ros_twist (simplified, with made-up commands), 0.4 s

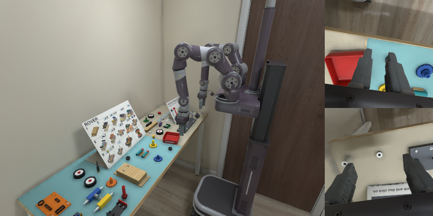R 324 -264 119, 0 0 -100, 0 100 0, 75. L 286 277 131, 0 0 -100, 1 100 0, 24. Base. Camera -63 1141 684, 46 -80 -38, -87 -49 -1

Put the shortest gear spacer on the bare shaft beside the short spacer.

right_twist: {linear: {x: 0.052, y: -0.008, z: -0.136}, angular: {x: 0.00, y: 0.01, z: 0.00}}
right_gripper: {position: 0.031}
left_twist: {linear: {x: 0.000, y: 0.001, z: 0.000}, angular: {x: 0.00, y: 0.00, z: 0.00}}
left_gripper: {position: 0.024}
cmd_vel: {linear: {x: 0.000, y: 0.000}, angular: {z: 0.000}}
